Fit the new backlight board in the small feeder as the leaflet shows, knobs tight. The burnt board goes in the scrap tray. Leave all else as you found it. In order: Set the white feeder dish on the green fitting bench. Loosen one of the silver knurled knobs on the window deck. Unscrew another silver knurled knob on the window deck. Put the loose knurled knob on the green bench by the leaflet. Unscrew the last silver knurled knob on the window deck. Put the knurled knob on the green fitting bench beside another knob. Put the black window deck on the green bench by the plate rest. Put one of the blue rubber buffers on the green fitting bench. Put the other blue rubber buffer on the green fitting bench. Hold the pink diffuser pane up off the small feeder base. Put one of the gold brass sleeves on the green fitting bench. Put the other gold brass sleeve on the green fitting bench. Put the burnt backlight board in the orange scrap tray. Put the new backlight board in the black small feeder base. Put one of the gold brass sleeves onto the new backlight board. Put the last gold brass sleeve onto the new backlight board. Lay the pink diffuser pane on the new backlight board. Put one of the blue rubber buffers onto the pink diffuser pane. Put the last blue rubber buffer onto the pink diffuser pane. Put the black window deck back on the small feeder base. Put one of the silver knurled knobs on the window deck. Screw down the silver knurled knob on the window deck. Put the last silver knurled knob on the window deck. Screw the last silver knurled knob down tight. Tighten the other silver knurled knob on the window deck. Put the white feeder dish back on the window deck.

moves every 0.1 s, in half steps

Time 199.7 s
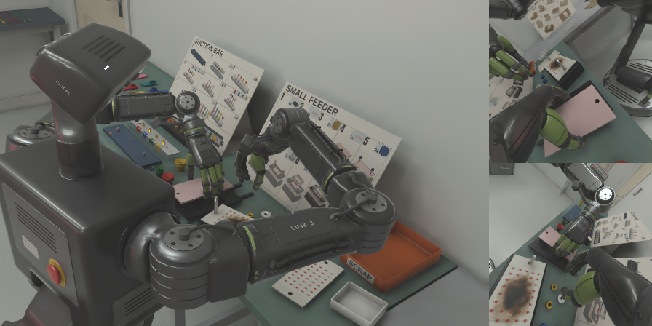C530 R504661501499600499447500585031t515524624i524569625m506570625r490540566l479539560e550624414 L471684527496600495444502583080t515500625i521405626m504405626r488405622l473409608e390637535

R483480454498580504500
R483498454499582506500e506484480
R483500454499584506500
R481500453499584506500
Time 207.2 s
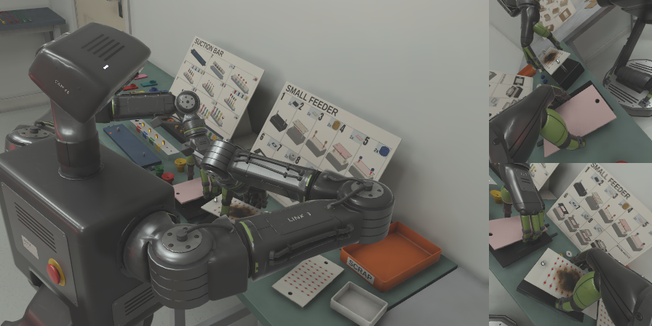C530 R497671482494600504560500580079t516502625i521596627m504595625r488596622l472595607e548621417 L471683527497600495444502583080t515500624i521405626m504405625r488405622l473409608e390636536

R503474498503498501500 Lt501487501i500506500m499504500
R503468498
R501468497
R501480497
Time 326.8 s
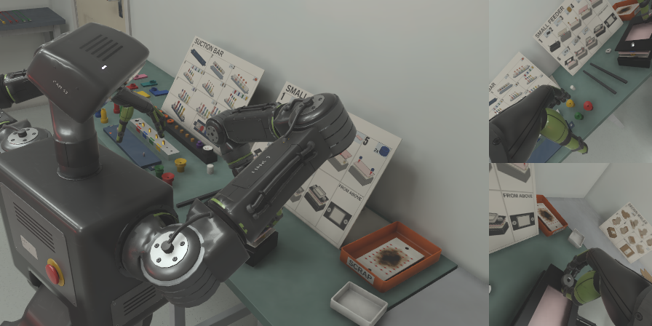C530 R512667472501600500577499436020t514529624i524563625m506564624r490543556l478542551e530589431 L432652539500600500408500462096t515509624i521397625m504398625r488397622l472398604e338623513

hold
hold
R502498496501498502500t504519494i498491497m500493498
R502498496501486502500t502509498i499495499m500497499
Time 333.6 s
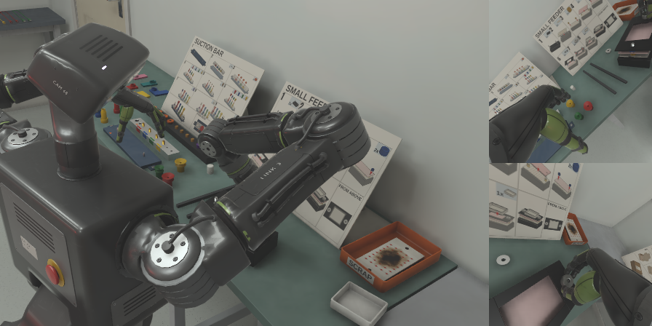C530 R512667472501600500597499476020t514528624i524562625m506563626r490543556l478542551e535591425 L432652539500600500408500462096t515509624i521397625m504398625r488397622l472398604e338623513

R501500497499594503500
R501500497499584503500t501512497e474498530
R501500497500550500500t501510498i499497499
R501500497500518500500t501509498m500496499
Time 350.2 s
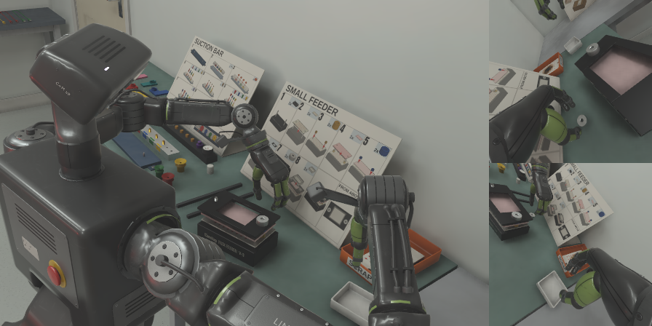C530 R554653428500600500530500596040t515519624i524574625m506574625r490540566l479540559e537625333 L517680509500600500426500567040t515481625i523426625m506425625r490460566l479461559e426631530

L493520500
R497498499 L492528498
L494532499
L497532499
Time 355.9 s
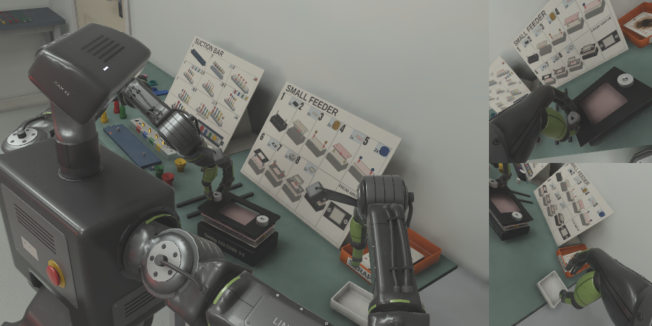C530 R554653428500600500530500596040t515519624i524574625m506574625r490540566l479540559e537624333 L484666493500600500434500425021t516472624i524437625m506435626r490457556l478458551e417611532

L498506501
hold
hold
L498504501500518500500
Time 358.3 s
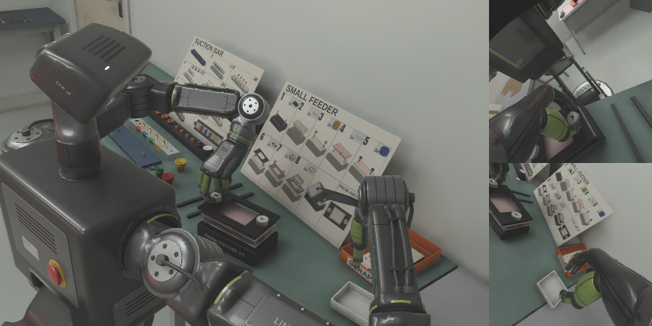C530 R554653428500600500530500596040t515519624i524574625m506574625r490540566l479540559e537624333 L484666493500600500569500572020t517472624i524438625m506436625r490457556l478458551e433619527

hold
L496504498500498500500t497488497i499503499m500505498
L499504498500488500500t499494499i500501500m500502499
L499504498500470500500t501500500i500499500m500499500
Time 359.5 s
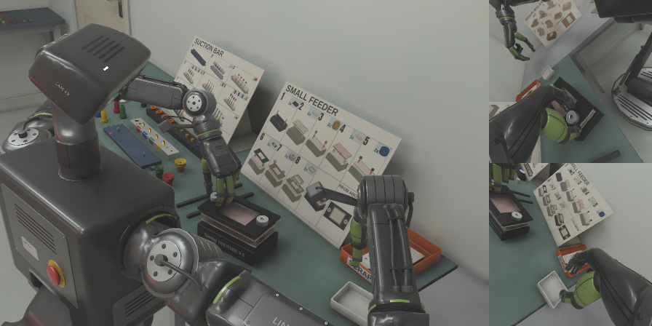C530 R554653428500600500530500596040t515519624i524574625m506574625r490540566l479540559e537625333 L484667493499600501436499576034t516478625i524429626m506429625r490460563l478460557e400614536

L497496499498418497500r500500502e460448492
L497498499499424498500r500500502
L497496499499430498500l501500501
L497498499499430498500r500500501e504488495
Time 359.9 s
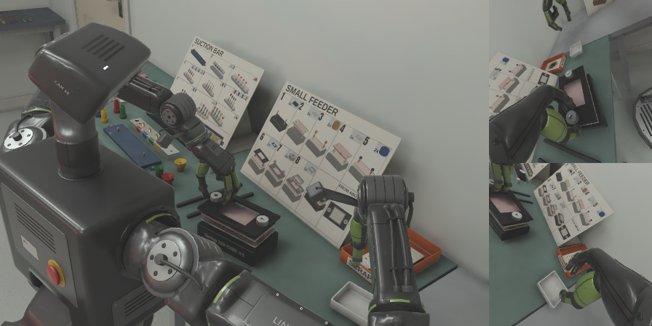C530 R554653428500600500530500596040t515519624i524574625m506574625r490540566l479540559e537624333 L484667493499600500405499530034t515478625i524430626m506429625r490460565l478460558e395604534

L497498499500426500500
L500498500500422500500l500501501
L501496502501420497500
L501498502501408497500
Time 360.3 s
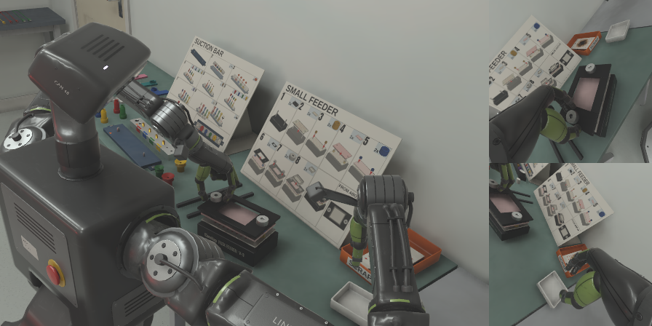C530 R554653428500600500530500596040t515519624i524574625m506574625r490540566l479540559e537624333 L484667492500600500403500474034t515478625i524430626m506429625r490460566l479461559e401602533

L500498500500396500500e600474476
L500498500500390500500
L499498503500386500500e615478455
L498500504501386502500
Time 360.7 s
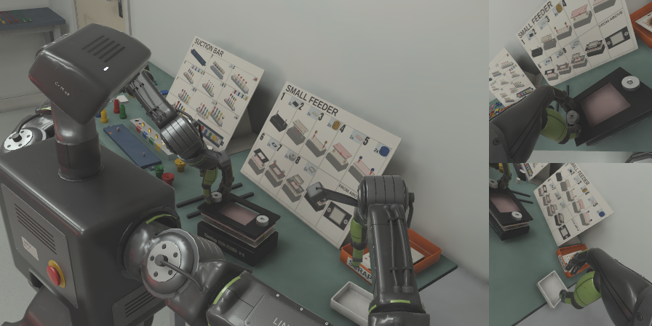C530 R554653428500600500530500596040t515519624i524574625m506574625r490540566l479540559e537624333 L484667492501600499451499413034t515478625i524430626m506429625r490460566l479461560e422597527

L497500502501386502500e595466437
L496500500501384502500e579460434
L496496500501386502500e563464438
L497498499498398501500e546470446
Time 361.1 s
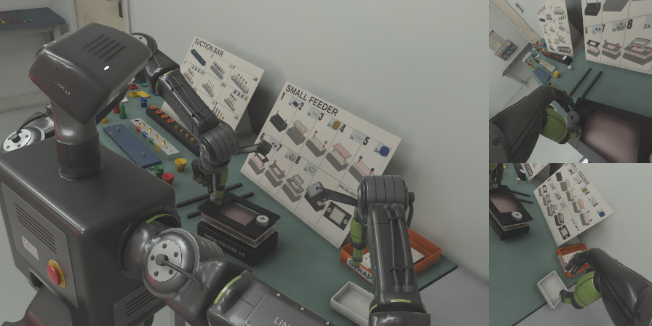C530 R554653428500600500530500596040t515519624i524574625m506574625r490540566l479540559e538624333 L484667493500600500532500405034t515478625i524430626m506429625r490460566l479461560e439591514

L497498499500412500500e532474457
L496498500500426500500e525456442
L497498502500454500500e516456450
hold
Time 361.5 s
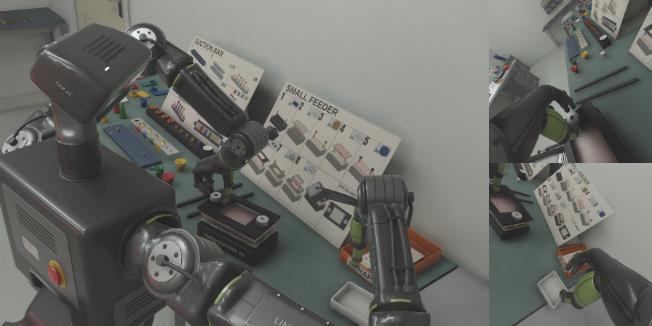C530 R554653429500600500530500596040t515519624i524574625m506574625r490540566l479540559e538624333 L484667493500600500576500435034t515478625i524430626m506429625r490460566l479461560e444583504

hold
hold
Lt500494500i500506500m500504501
L497498499500504500500
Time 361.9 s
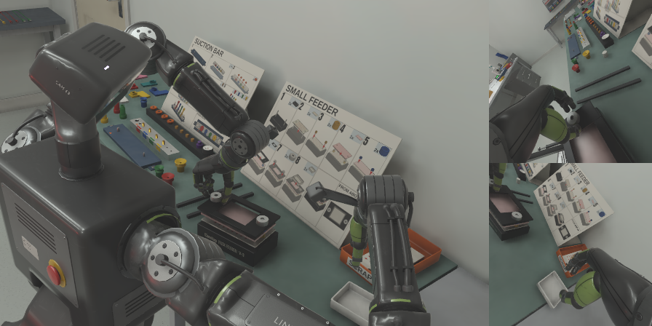C530 R554653429500600500530500596040t515519624i524574625m506574625r490540566l479540559e538624333 L484667493500600500576500435031t515476625i524431626m506430625r490460566l479461560e444582503

L499498498500508500500t500494500i500506500m500505500
L497498499500512500500t500498499i499501499m500501499
L496498500500530500500t501489497i499504498m500504498r500500499l500500499
L496498500500552500500t502478493i498510497m500509497r500500497l501500497
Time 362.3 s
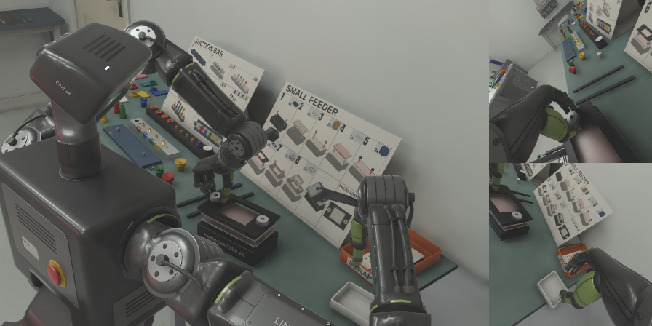C530 R554653428500600500530500596040t515519624i524574625m506574625r490540566l479540559e538624333 L484667493500600500567500426024t516473624i524436625m506434625r490460566l478461559e443582504

L496498500500572500500t503468487i498515495m499514494e476480503
L496498500500586500500m499511495r500500497l501499497
L496498500500594500500t501469488i498515495m500512495r500500497l501499497e457492529
L496498500500594500500e451510549
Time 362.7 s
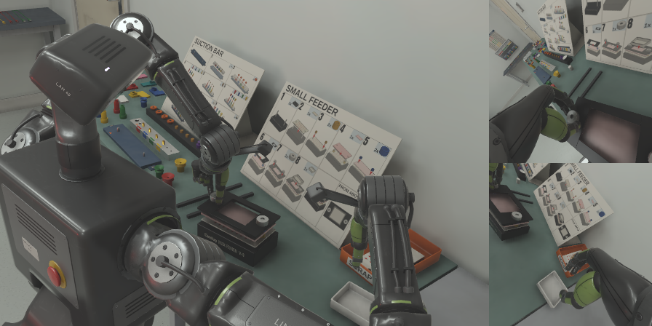C530 R554653428500600500530500596040t515519624i524574625m506574625r490540566l479540559e538624333 L484667492500600500514500401019t518470624i524437625m505437624r490460562l479460555e436579507

L496498500500594500500t500471489m500511496r500500497l500500498
L497498499500594500500t499474490i498513496m500510496l500500498
L497498499500594500500t498478492i498510497m500508497r500499497l500500498
L497498499500594500500t498482494i499509497m500507497l500499498e415514545
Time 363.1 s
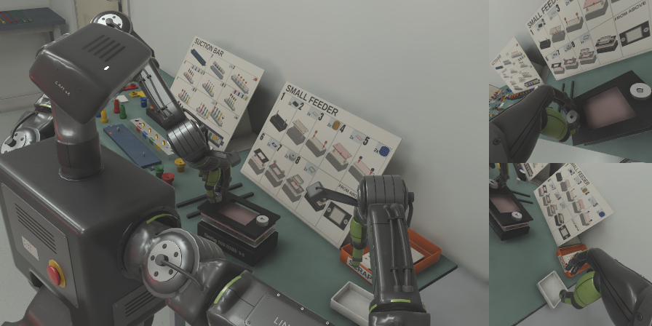C530 R554653428500600500530500596040t515519624i524574625m506574625r490540566l479540559e538624333 L484667492500600500448500415019t517470624i524437625m506436624r490460559l479460553e422581518

L496498500500594500500t498484495i499508498m500506498
L496498500500594500500t498486496r499499498
L497500499498590501500m500506498l500499499e422524529
L496500498498586501500r500499499
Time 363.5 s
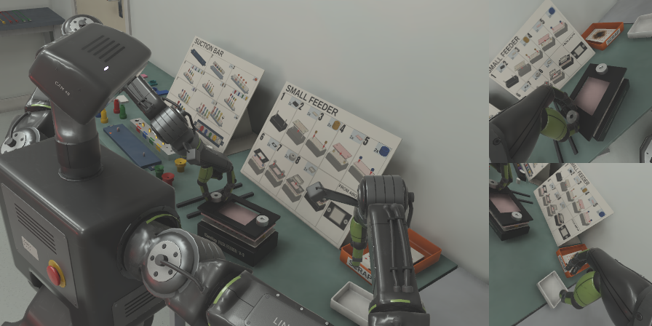C530 R554653429500600500530500596040t515519624i524574625m506574625r490540566l479540559e537624333 L484667493499600500406499467020t515471624i524437625m506435625r490458556l478459551e404586526

L494500499500578500500t500485496r500498499
L494500499500568500500m500507497
L496500500498560501500
L497498499497558499500e483546522
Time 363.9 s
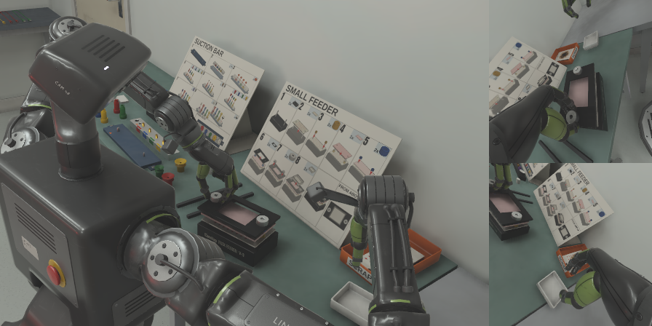C530 R554653428500600500530500596040t515519624i524574625m506574625r490540566l479540559e537624333 L484667493499600501402499518020t514471624i524437625m506435625r490457556l478458551e397588528

L497498499499560498500e488578533
L498498501500562500500t502489497i499504498m500505498
L497498499500570500500i499505499
L497498499500578500500
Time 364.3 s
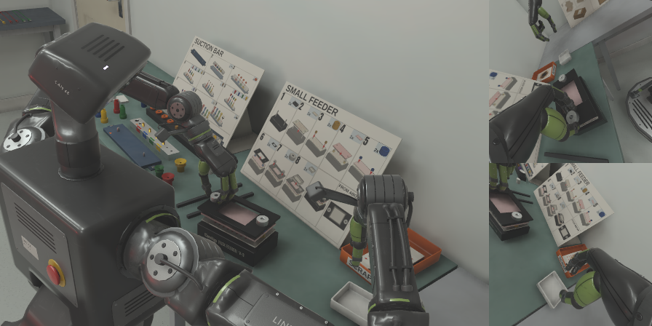C530 R554653429500600500530500596040t515519624i524574625m506574625r490540566l479540559e537624333 L484667493500600501420499560021t515471624i524437625m507435624r490457556l478458551e397603534

L497498499500586500500t502486496i499506498m499506498e546552509
L497498499500590500500
L497498499500592500500i499506498e572530495
L497498499500594500500t501483495i499508498m500507498
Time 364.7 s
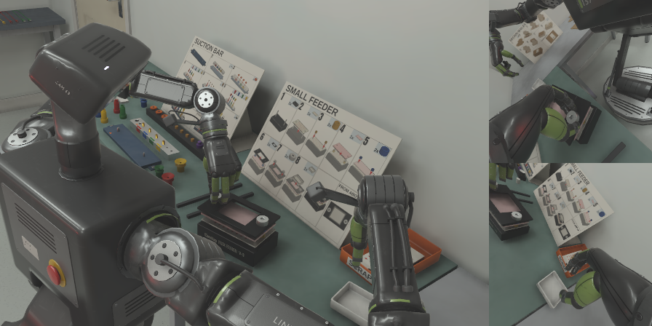C530 R554653429500600500530500596040t515519624i524574625m506574625r490540566l479540559e537624333 L484667493500600500473500596020t516471624i524437625m506436624r490457556l478458551e409613534

L497498499500594500500t501480493i498509497m500508497e584510481
L497498499501594502500t501479493
L497498499501594502500t501480493e584498469
L497498499503594501500t501481494
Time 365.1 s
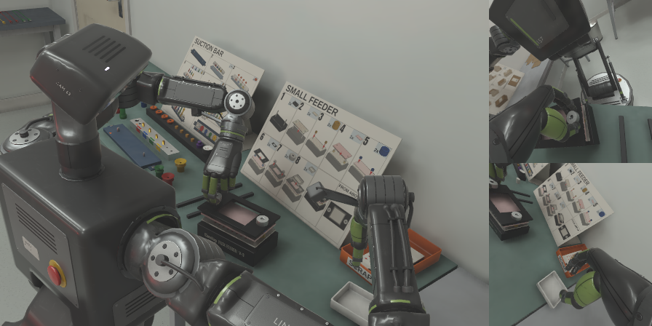C530 R554653429500600500530500596040t515519624i524574625m506574625r490540566l479540559e537625333 L484667493500600499541501591020t516472624i523438625m505437624r490457556l478458551e426615530

L497496499503576501500
L497496499503540501500t500479493i499509497
hold
L497496499502502499500
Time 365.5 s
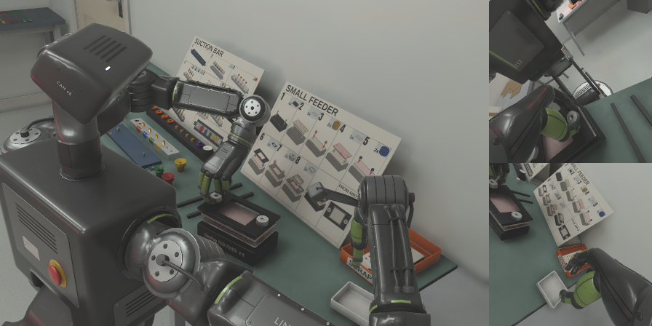C530 R554653429500600500530500596040t515519624i524574625m506574625r490540566l479540559e537624333 L484667493500600499570501571020t517472624i523437625m505437624r490457556l478458551e433615526

hold
Lt499480494m500506498
L497496499503492501500t499489497i499505499m500503499
L497498499503480501500t500499500i500501500m500501500
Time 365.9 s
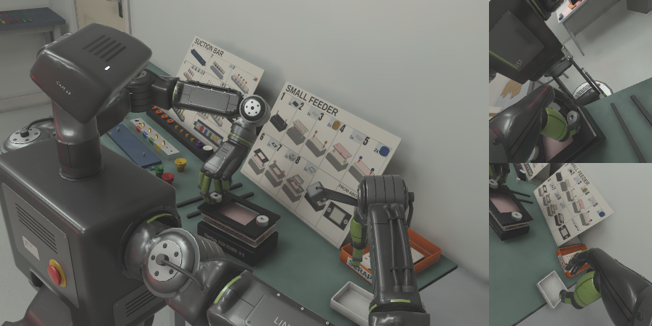C530 R554653429500600500530500596040t515519624i524574625m506574625r490540566l479540559e537624333 L484667493500600499569501572020t516472624i524437625m505436624r490457556l478458551e433615526

L497498499502456499500t500502500i500498500m500498500e469494514
L497498499502420496500t500503500i500496500m500496500
L496498500502394499500t500504500i500494500m500494500r500501502l500501501e415492534
L496498500500386500500i500494500r500502504l500501504
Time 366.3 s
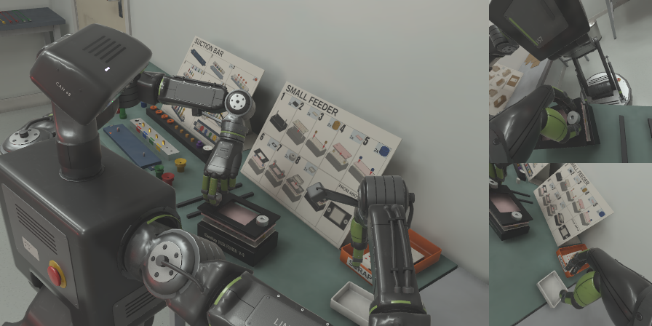C530 R554653428500600500530500596040t515519624i524574625m506574625r490540566l479540559e537624333 L484667492500600500524500597028t516476625i524433625m505432624r490457556l478459551e421614531

L497498499501384497500r500503505l500501503e400484524
L497500499501384497500t499500499r500501506l501501505e399472515
L497498499501390497500t499500500m501499501l500500503
L499498498501402497500r500499503l500500503e436452495
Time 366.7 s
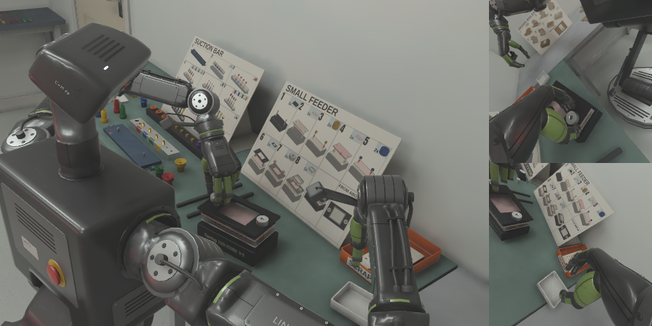C530 R554653428500600500530500596040t515519624i524574625m506574625r490540566l479540559e537624333 L484667493499600501444499583033t515477624i524429625m506430625r490459563l478460556e402609535

L500498500501412497500r500500502e457432484
L498498501499424498500r500500502l500500502e474418476
L497496499499434498500
L497498499499440498500r500501501l501500501
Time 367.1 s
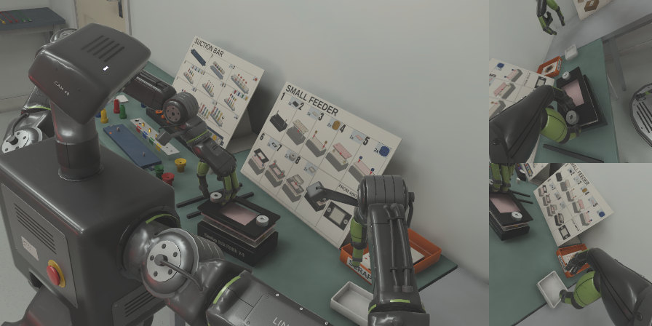C530 R554653428500600500530500596040t515519624i524574625m506574625r490540566l479540559e537624333 L484667493499600500410499544034t515478625i524429625m506429626r490459565l478460558e396593530

L497498499499442498500l501501501e506464482
L497498499500438500500e508508505
L498498501502432499500e518540517
L500498504501426497500
